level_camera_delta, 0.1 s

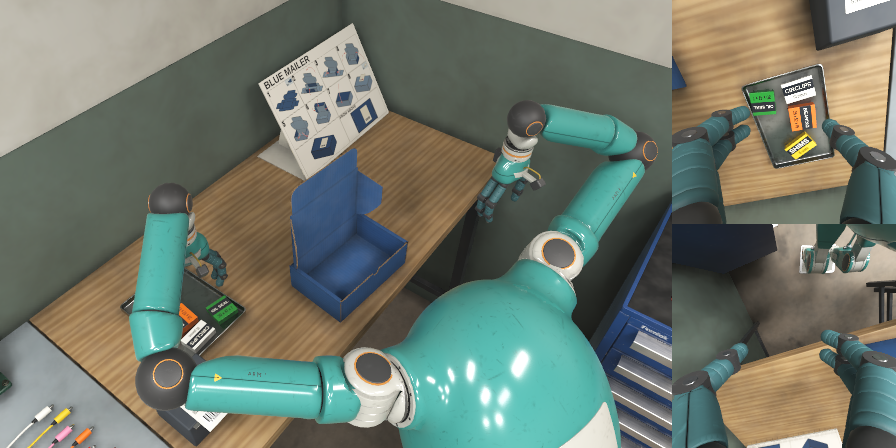R 368 875 912, 0 100 1, -80 0 -60, 81, tips 0 -50 146, 12 48 147, -12 48 147. L -289 907 705, 1 100 -1, -82 0 -57, 81, tips 0 52 146, 12 -45 147, -12 -46 147. Base. Camera 1053, 0 72 70, 100 0 0

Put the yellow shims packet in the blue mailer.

R500500500500500500501t500500500i500500500m500500500 L458507532501500501494t500497500i500499500m500500500 B500500500
